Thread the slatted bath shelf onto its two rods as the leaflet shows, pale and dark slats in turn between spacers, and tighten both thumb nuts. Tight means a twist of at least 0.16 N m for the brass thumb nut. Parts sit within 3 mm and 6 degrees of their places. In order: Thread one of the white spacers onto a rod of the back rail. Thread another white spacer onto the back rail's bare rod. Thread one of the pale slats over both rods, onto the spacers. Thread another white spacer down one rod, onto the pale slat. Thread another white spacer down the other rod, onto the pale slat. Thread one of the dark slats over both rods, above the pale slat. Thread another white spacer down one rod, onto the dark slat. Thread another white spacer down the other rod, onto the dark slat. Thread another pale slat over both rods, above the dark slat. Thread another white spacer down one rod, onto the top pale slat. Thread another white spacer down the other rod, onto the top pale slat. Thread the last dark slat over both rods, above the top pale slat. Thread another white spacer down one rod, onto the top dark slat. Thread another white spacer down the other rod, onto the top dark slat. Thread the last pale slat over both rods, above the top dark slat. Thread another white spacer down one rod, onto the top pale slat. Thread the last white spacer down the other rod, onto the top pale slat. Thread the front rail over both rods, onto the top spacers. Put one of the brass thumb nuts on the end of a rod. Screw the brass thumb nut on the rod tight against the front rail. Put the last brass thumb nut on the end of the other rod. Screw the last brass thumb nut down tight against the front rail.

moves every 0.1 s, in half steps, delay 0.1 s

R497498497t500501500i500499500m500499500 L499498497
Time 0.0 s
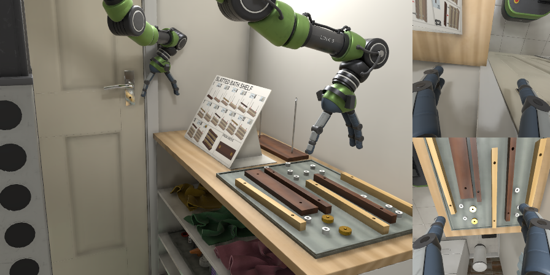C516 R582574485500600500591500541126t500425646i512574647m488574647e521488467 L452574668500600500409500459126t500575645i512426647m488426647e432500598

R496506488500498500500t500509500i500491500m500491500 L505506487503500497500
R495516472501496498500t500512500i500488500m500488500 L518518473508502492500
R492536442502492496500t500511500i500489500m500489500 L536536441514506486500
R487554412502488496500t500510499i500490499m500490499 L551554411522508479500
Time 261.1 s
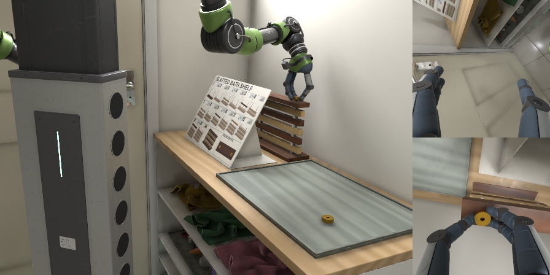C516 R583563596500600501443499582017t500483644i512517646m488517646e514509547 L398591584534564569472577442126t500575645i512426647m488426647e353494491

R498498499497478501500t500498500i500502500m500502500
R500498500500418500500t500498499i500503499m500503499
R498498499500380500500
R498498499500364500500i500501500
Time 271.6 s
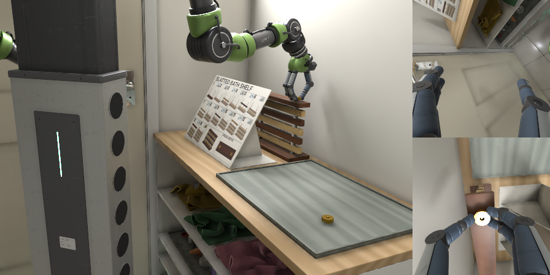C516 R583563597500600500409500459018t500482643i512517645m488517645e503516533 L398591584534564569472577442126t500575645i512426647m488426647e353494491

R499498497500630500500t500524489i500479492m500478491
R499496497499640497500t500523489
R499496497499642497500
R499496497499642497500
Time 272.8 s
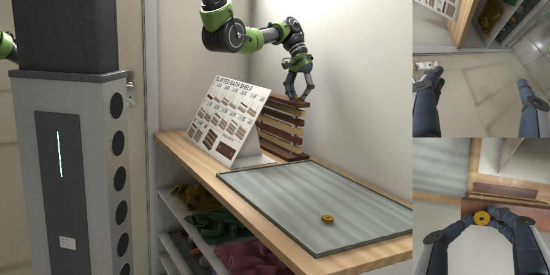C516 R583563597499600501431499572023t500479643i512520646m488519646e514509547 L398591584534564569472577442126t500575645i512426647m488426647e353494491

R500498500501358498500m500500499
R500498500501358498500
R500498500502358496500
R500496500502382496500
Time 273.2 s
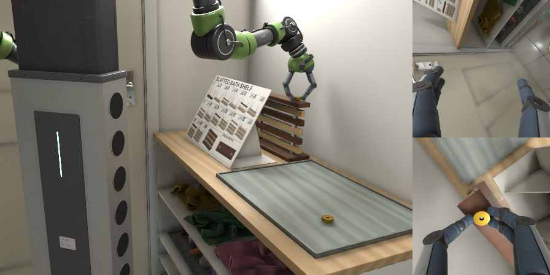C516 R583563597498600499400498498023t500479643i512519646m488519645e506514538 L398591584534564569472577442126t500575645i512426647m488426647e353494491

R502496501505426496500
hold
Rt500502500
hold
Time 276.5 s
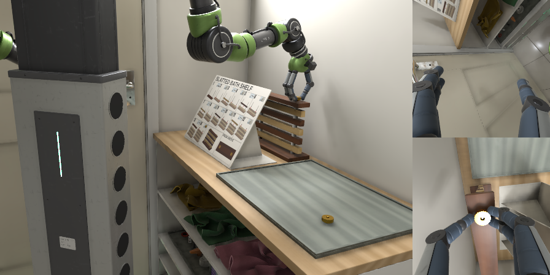C516 R583562597499600500407499464023t500480645i512519647m488520646e504515533 L398591584534564569472577442126t500575645i512426647m488426647e353494491

R499498497501636498500t500528485i500478490m500478491
R499498497499642497500t500526486i500479491
R499498497499642497500t500525487m500480492
R498496499498642499500
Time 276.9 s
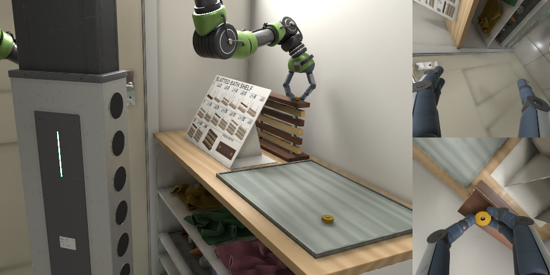C516 R583563596499600501408499540017t500483644i512517646m488518645e507513539 L398591584534564569472577442126t500575645i512426647m488426647e353494491

R498496499498636499500t500519491i500484494m500484494
R498496499497604501500t500507498i500494499m500495499
Rt500499500i500501500m500501500
R500496500497486501500t500498500i500502500m500502500
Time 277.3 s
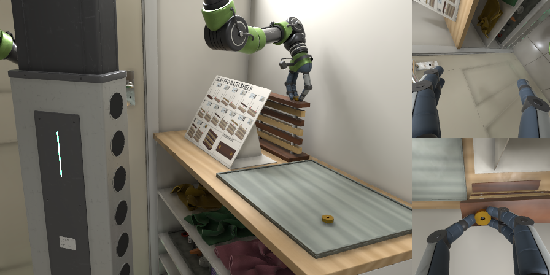C516 R583563596500600501456499590019t500482644i512518646m488518646e515508548 L398591584534564569472577442126t500575645i512426647m488426647e353494491

R500498500499424502500t500498500i500503500m500503500
R498498499500382500500
R498498499500364500500m500501500
R498498499501358498500t500500499
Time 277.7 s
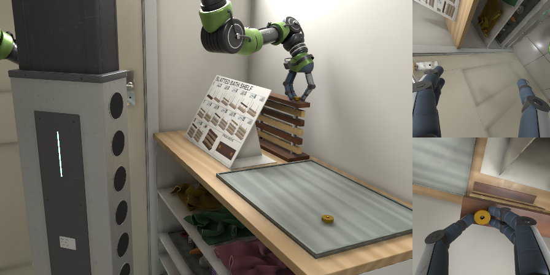C516 R583563597499600500424499565024t500480644i512521646m488521646e513510546 L398591584534564569472577442126t500575645i512426647m488426647e353494491

R498498499501358498500
R500498500502358496500
R500498500502366496500t500496502i500496501m500497501
R502496501504398497500t500496502i500496500
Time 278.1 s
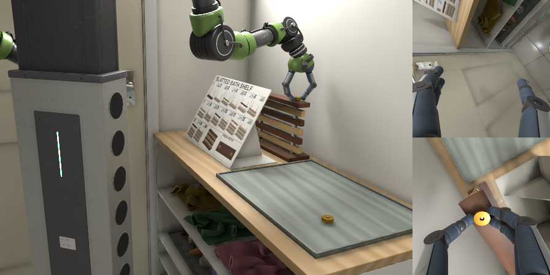C516 R583563597499600499401498487025t500479644i512521646m488521646e505514536 L398591584534564569472577442126t500575645i512426647m488426647e353494491

R502496501504444497500i500495500m500496501
R498498499503516499500t500502500i500497499m500498499
R499500497500578500500t500512496i500490497m500491497
R499500497500618500500t500522491i500483493m500484493
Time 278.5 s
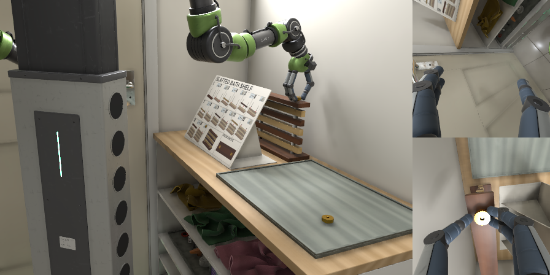C516 R583562597499600500407499464024t500477645i512518647m488519647e503516533 L398591584534564569472577442126t500575645i512426647m488426647e353494491

R501498498501636498500t500527486i500479490m500478490
R500498500499642497500t500525488
R500496500499644497500t500525488i500480491m500477490
R500496500498644499500
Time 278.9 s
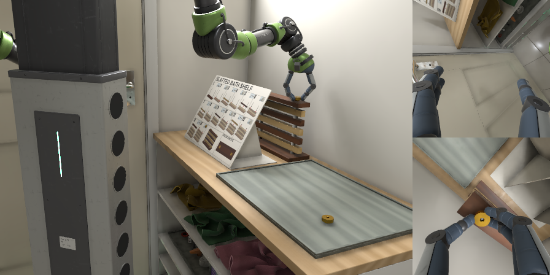C516 R583563596499600501408498539017t500482643i512514645m488517646e507513539 L398591584534564569472577442126t500575645i512426647m488426647e353494491

R500496500496638498500t500519492i500485494m500483493
R501494498496606498500t500507498i500495498m500494498
Rt500499500i500501500m500501500
R501496498498488499500t500498500i500502500m500502500
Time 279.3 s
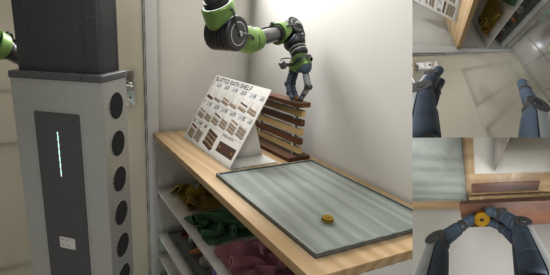C516 R583563596500600501456499590018t500481644i512515645m488518646e515508548 L398591584534564569472577442126t500575645i512426647m488426647e353494491

R501498498499424502500t500498500i500502500m500502500
R498498499500382500500
R500498500500364500500
R500498500501360498500
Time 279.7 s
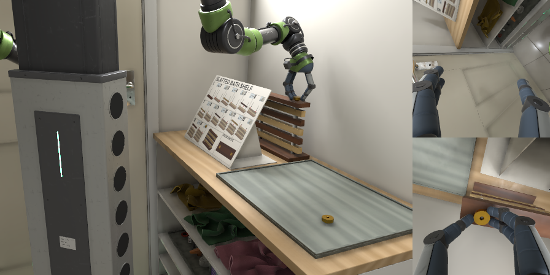C516 R583563597499600501423499564024t500479644i512519646m488520646e513510546 L398591584534564569472577442126t500575645i512426647m488426647e353494491

R501498498501360498500
R500498500501360498500i500498499
R500498500502366496500
R502496501502404496500
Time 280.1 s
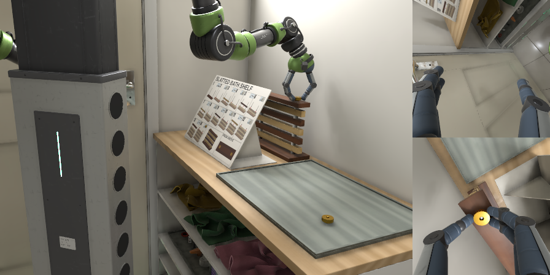C516 R583563597498600499401498487024t500478644i512518646m488520646e505514537 L398591584534564569472577442126t500575645i512426647m488426647e353494491

Ri500498499
Rt500501500
R500500500503496499500t500502500i500497499
hold
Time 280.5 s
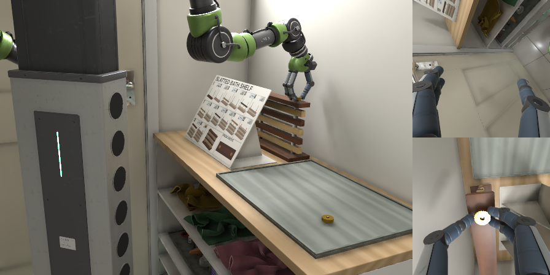C516 R583562597500600499410500457024t500479644i512519645m488520646e504515533 L398591584534564569472577442126t500575645i512426647m488426647e353494491

Ri500496499
hold
Rt500496502i500502501m500496501
hold
Ri500502501m500499500
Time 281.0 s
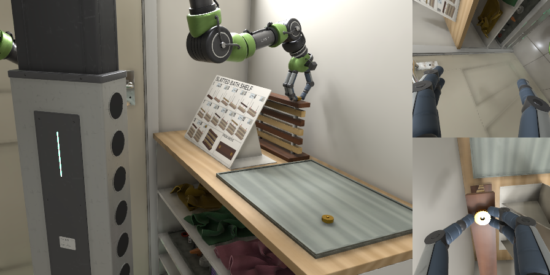C516 R584562597500600500410500457024t500478645i512520646m488520647e503516533 L398591584534564569472577442126t500575645i512426647m488426647e353494491

R499498497t500510497i500493498m500493497
R499498497500524500500t500522491i500483494m500485493
R499500497499568502500t500529485i500477490m500478490
R499498497499608502500t500522489i500482493m500481492
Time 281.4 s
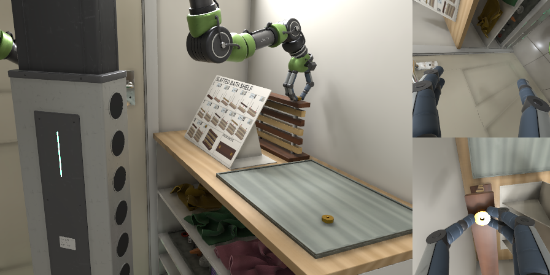C516 R583563597500600500407500464018t500482644i512517645m488517646e503516533 L398591584534564569472577442126t500575645i512426647m488426647e353494491

R499498497500632500500t500517493i500486495m500484494
R497496496499640497500t500519492i500484494m500482493
R497496496497644496500t500522490i500481493m500480492
R497496496496642498500t500525488i500479492m500478491
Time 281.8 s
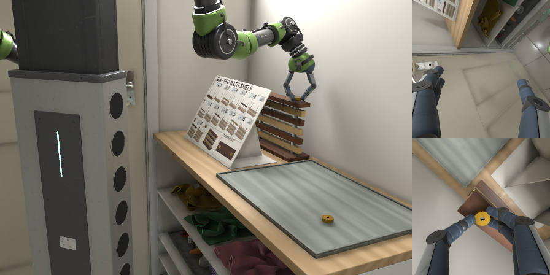C516 R583563596499600501407499536017t500483643i512517645m488517646e507513539 L398591584534564569472577442126t500575645i512426647m488426647e353494491

R499496497498636499500
R499496497498612499500t500513495i500489496m500489496
R499496497497574501500t500499500i500500499m500501500
R499496497497514501500t500498500i500501500m500502500
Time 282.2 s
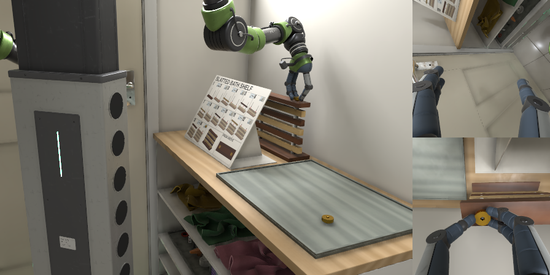C516 R583563596500600501455499589018t500482643i512517646m488517646e515509548 L398591584534564569472577442126t500575645i512426647m488426647e353494491

R498498499499446502500t500498500i500502500m500502500
R500498500500396500500t500499500
R498498499500370500500m500501500
R499498497501360498500
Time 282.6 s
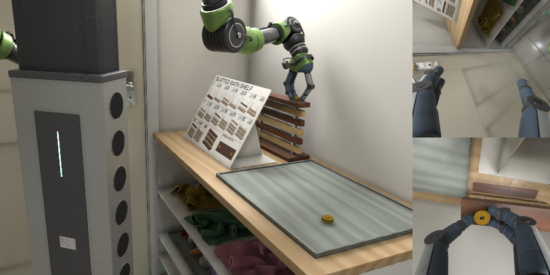C516 R584563597499600501431499572023t500480644i512520646m488520646e514509547 L398591584534564569472577442126t500575645i512426647m488426647e353494491

R498498499501358498500
R500498500501358498500
R500498500501358498500
R500498500502380496500t500497502i500497501m500497501
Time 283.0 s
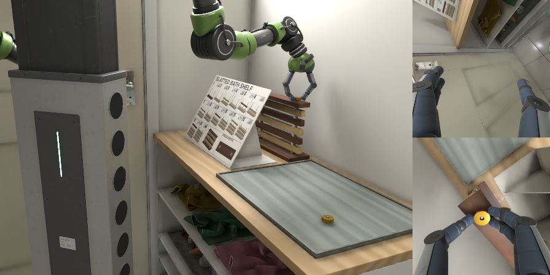C516 R583563597498600499400498497024t500479644i512520646m488520646e506514537 L398591584534564569472577442126t500575645i512426647m488426647e353494491

R500498500504418497500
R500498500504480497500t500497501i500496500m500496500
R499500497503548499500t500510497i500493498m500493498
R499500497500602500500t500521491i500485494m500485494
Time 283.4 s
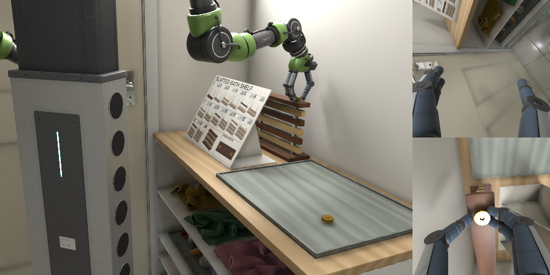C516 R583562597500600500409499459025t500477645i512518647m488519647e503516533 L398591584534564569472577442126t500575645i512426647m488426647e353494491

R501498498500630500500t500529486i500479490m500479490
R501498498498640499500t500525487i500481491
R501496498499642497500t500526487i500480491m500478490
R499496497497642496500t500525488
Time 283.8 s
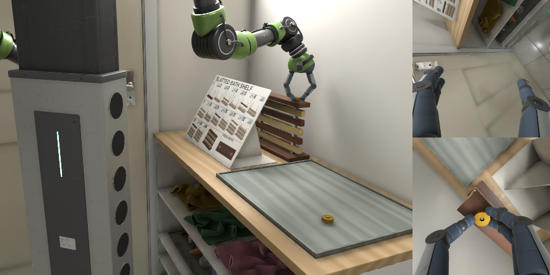C516 R583563596498600501405498530017t500482643i512515645m488517646e507514538 L398591584534564569472577442126t500575645i512426647m488426647e353494491

R499496497496644498500
R499496497496622498500t500513495i500489496m500488496
R501496498498586499500t500501500i500500501m500500501
R501496498498522499500t500499500i500501500m500501500
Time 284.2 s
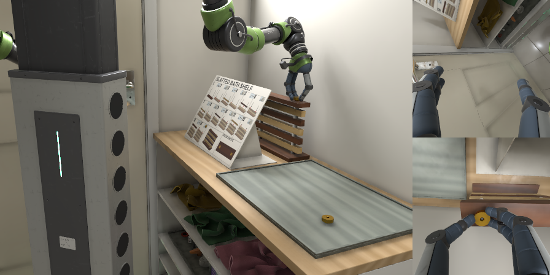C516 R583563596500600501452499588018t500482643i512516646m488517646e515509548 L398591584534564569472577442126t500575645i512426647m488426647e353494491

R501496498499452502500t500498500i500502500m500502500
R499498497499398502500
R499498497500370500500i500500499
R499498497501362498500t500499500
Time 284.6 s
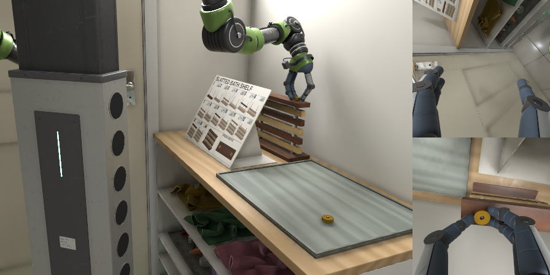C516 R583563597499600501430499572023t500479644i512520646m488519646e514509547 L398591584534564569472577442126t500575645i512426647m488426647e353494491

R500498500501360498500
R500498500501358498500
R500498500501358498500
R500498500502380496500t500501502i500497501m500496500
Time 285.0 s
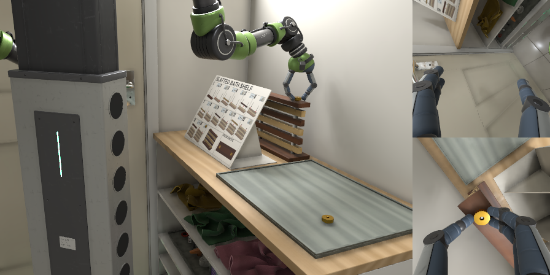C516 R583563597498600499400498497024t500478644i512519646m488520646e506514538 L398591584534564569472577442126t500575645i512426647m488426647e353494491

R502498501504416497500
R500498500504478497500t500497501i500502501m500501500
R501498498503548499500t500508496i500494497m500493497
R499500497500602500500t500519491i500485493m500484493
